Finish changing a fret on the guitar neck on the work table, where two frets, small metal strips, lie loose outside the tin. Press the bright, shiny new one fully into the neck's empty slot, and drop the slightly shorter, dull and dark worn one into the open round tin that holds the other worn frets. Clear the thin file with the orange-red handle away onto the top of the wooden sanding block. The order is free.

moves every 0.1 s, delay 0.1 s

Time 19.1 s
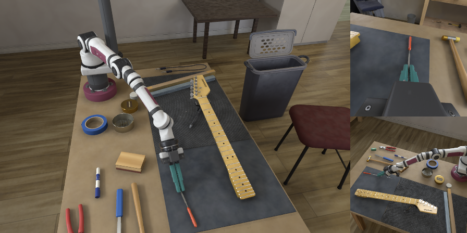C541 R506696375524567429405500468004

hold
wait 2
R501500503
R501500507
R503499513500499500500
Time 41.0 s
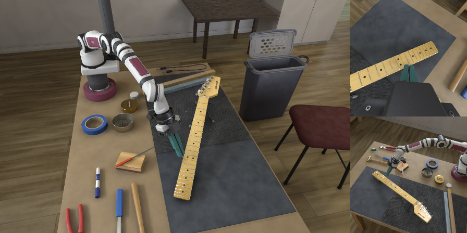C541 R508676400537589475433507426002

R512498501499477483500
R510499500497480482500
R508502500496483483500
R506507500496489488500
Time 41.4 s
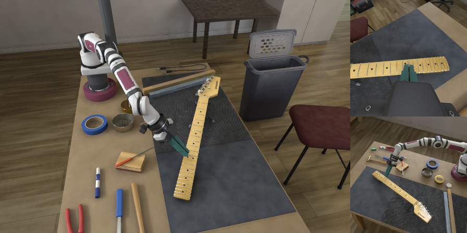C541 R513675401564576491466518408002

R503512499497494493500
R501513499499497497500
R500510500
R500505500
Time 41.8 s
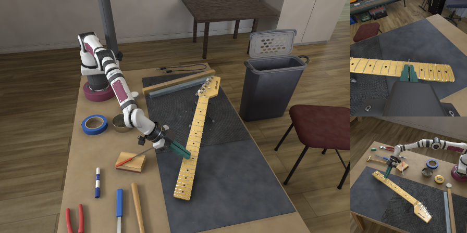C541 R514679400572570495476518405002

hold
hold
hold
R500501500500500502500
R500503501501501503500
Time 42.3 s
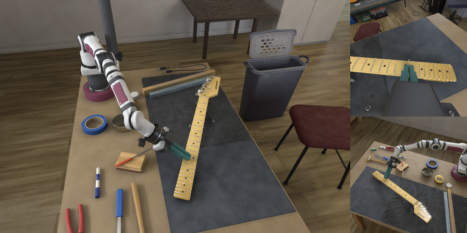C541 R514680400572570495476518405002

R500504501502501504500
R501505501501501504500
R501504501501500503500
R500504501
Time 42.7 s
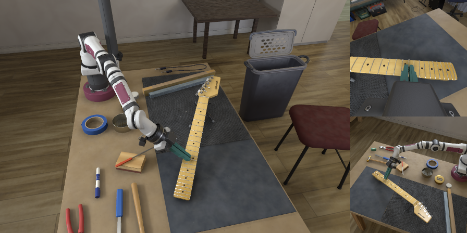C541 R515682401568574495474518405002

hold
R500502501
hold
hold
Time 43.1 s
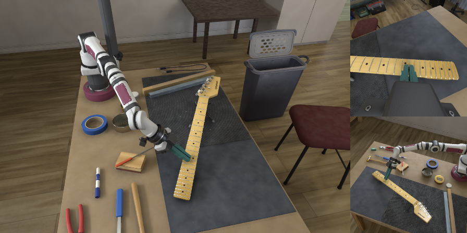C541 R514683401567574496474519405002

hold
R500500500500500500510
hold
hold
hold
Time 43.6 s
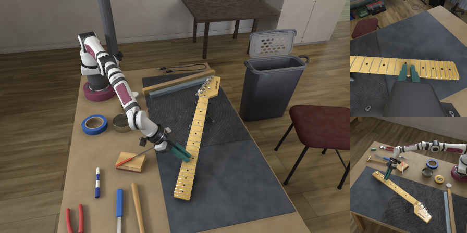C541 R515683401567574496474519405012

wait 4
R501498499500500499500
R502496498499500498500
R503495498499500497500
R505497498499500496500
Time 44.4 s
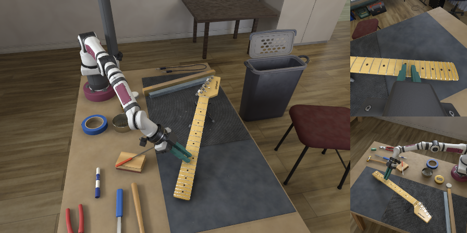C541 R515682401569573496474519405012

R504498498499500496500
R502499499
hold
hold
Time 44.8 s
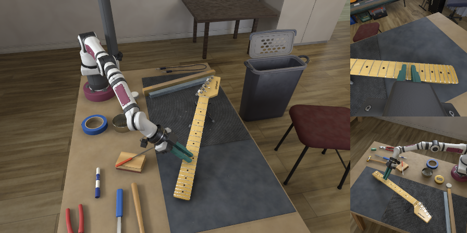C541 R516681400571570495475519405012

hold
R500500500500500500488
hold
hold
hold
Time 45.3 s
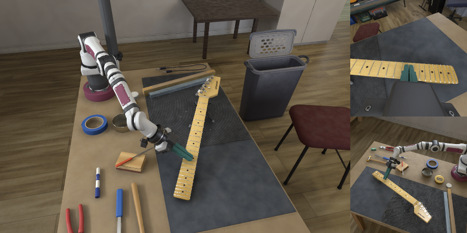C541 R516681400571570495475519405000

hold
R501501501
R501502501
R500504501
R500505501
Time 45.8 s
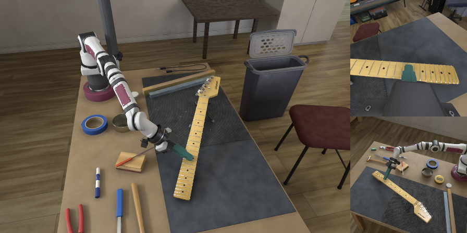C541 R517682400571570495475519405000

R500506501
R500506501
R500507501
R500508502
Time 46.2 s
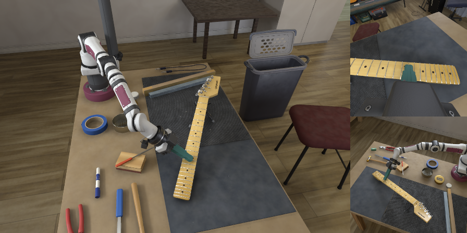C541 R517683400572569495475518405000

R500510502
R500511502
R500511503
hold
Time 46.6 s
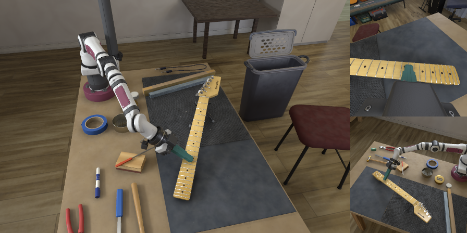C541 R517683400573569494475518405000

hold
R500508503
R499504503
R499497502
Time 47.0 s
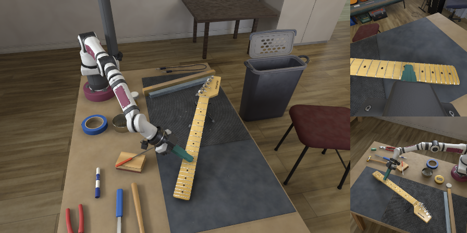C541 R517683400572569494475518405000

R500490500501499501540
R500485498
R499487497500500500500
R499492498
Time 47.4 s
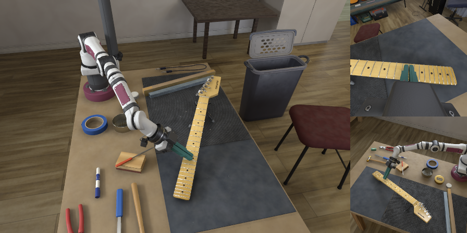C541 R516679400572570495475519405009

hold
R500499500
hold
hold
hold
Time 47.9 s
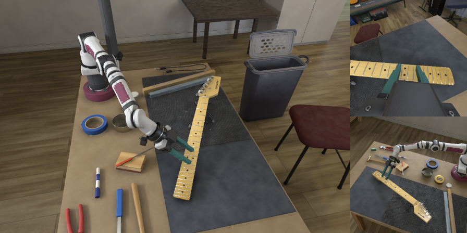C541 R516678399572569495475519405040

R500493500500500500534
R500486501501500501500
R501482506504503504500
R503482512507506507500
R504487519511511512500
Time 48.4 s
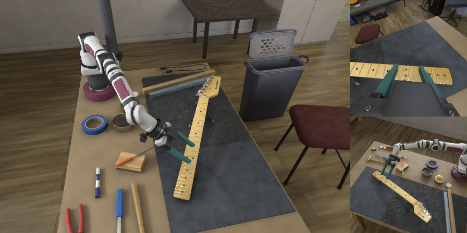C541 R517672401569572496472521406071

R504494525514517517500
R505499528514522520500
R505501529511524521500
R504502529507527520500
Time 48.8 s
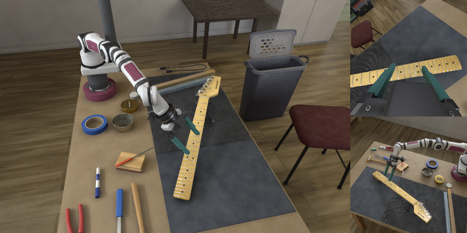C541 R519670411550587495444528422074

R504501528504529519500
R504500528500531518500
R504500527496532516500
R505499526491532513500
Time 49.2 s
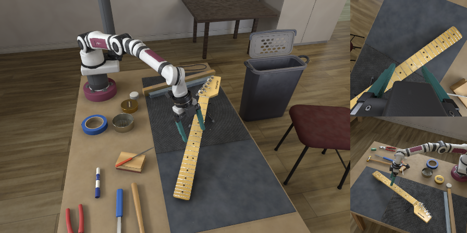C541 R520670421525596486415514449074

R505498525488531510500
R505498525485531507500
R505498524482530504500
R505500522481526501500
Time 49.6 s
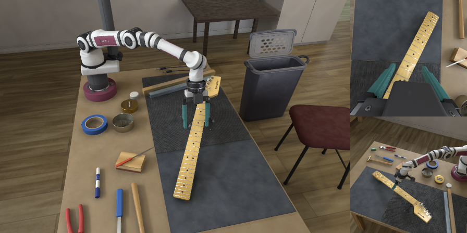C541 R523669432497593462400495497074

R505504518482521499500
R504513512487514499500
R502522507493507499500
R501525503497503499500
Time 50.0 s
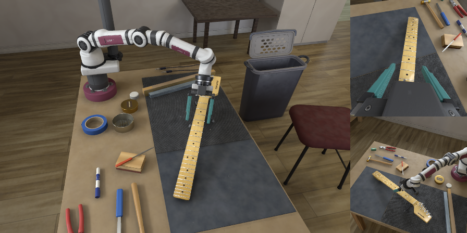C541 R525672439485582445403498524074

R501523501
R500517500
R500510500500499500460
R500505500500499500460
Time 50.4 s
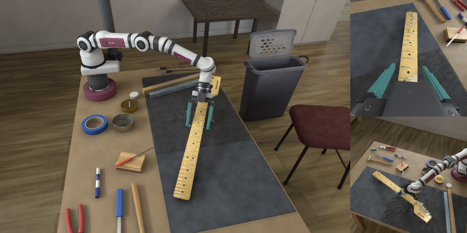C541 R525680439484581444403499526074

R500501500500500500460
R500500500500500500460
R500500500500500500460
R500500500500500500490
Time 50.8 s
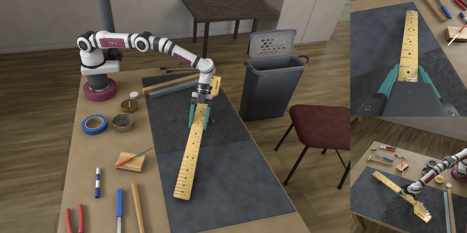C541 R525681439485581444403499525048

R500500500500500500490
R500500500500500500490
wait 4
R500499500499500500500
R500496499498500501500
R501493499495499501500
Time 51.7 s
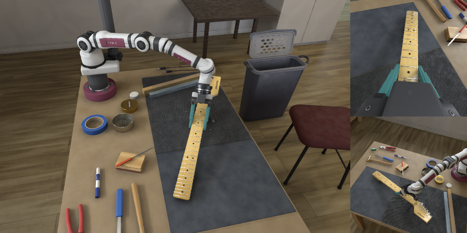C541 R525681439484581443403499526047

R504490498493497501500
R509491498494493501500
R514494498497490501500
R518496498498487500500
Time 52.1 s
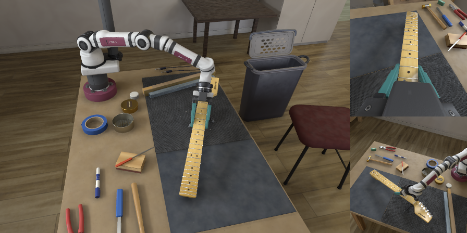C541 R528679438489576436401499516047

R520497499499485500500
R520496500500484500500
R520496502500484500500
R520497503500485500500
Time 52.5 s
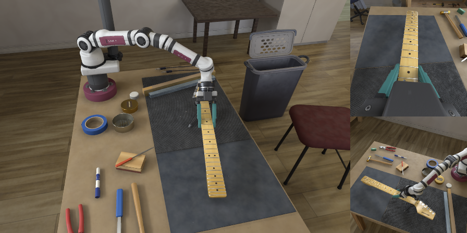C541 R536678438502576435400499496048

R519499503500486500500
R515500503501489500500
R510502502502492501500
R505504501504496501500
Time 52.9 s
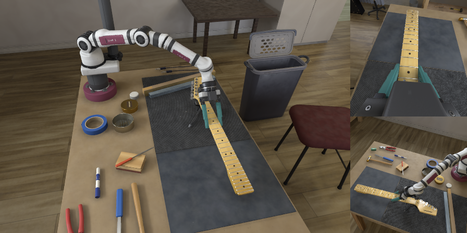C541 R543678439515577438403499476048

R502506501505499501500
R501504501504500501500
R501504501502500501526
R500501500501500500500
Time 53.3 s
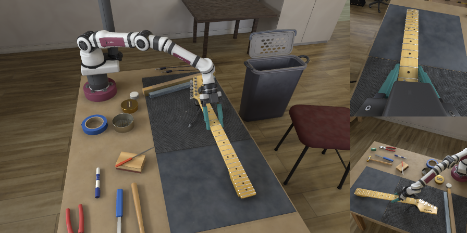C541 R544681439514581444404499474048

R500500500
hold
hold
hold
hold
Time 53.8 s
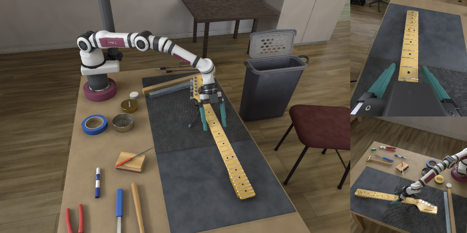C541 R544681439515582444404499474073

hold
R500494500500501500506
R500486500
R500474500
R499464500
R495457502
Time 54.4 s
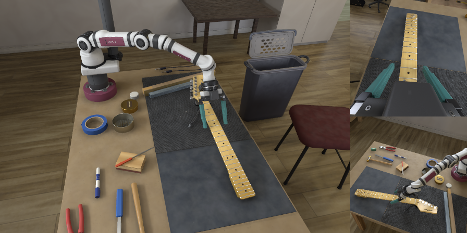C541 R544676439514581444403499474079

R490455506500500501500
R485457509
R482461511
R483471510
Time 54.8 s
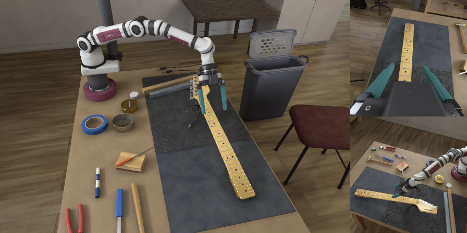C541 R540656442514581444403499474079

R488482507500500500500
R493492504
hold
hold
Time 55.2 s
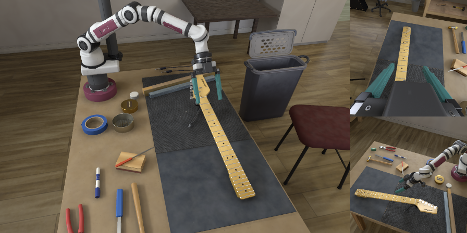C541 R535649444515581444404500474079

hold
hold
R500500500
hold
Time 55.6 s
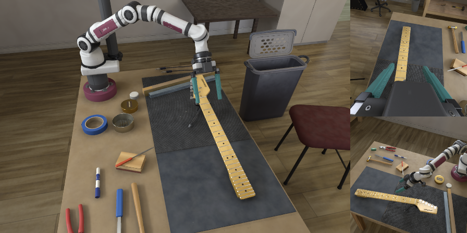C541 R535649444515581444403499474079

hold
hold
hold
hold
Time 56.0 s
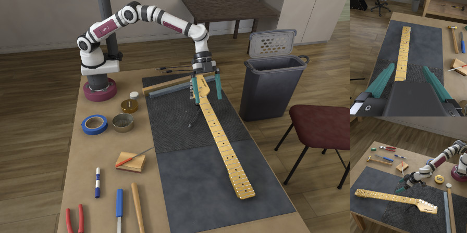C541 R535649444515581444403499474079

hold
hold
hold
hold
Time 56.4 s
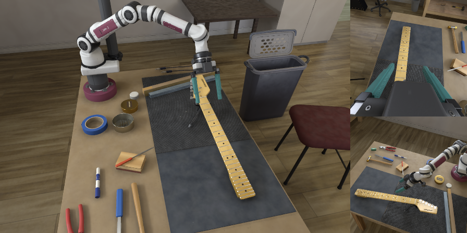C541 R535649444515581444403499474079

done
